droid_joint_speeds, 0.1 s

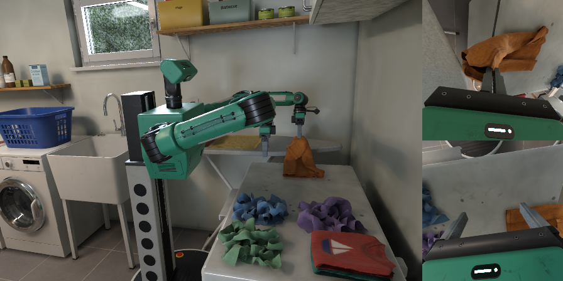R joints 110 10 -97 105 -72 82 -88, 451 73 147, 0 1 -100, 0 100 1, 110. L joints 104 62 -100 87 117 -84 -158, 615 382 129, -2 -37 -93, -4 -93 37, 4. Torso joints 554. Base. Camera 531 -1210 551, -24 93 -26, 97 24 -6

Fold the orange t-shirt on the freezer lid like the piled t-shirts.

[-0.18, -0.11, -0.09, -0.55, -0.11, 0.06, -0.43, 0.04, -0.01, -0.01, 0.00, -0.03, 0.00, 0.00, -0.01, 0.98, -0.001, 0.000, 0.000, 0.00]
